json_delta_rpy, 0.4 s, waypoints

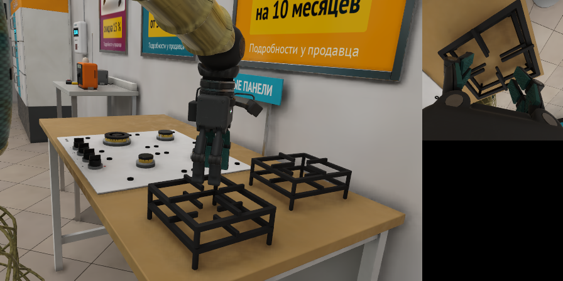R 559 -422 133, 0 0 -100, -61 -80 0, 81. Base. Camera 283 -965 344, 43 87 -24, 90 -43 7

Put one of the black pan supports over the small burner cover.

{"arm": {"position": {"x": -0.1, "y": 0.4, "z": -37.3}, "rotation": {"roll": 0.1, "pitch": 0.0, "yaw": -0.4}}}
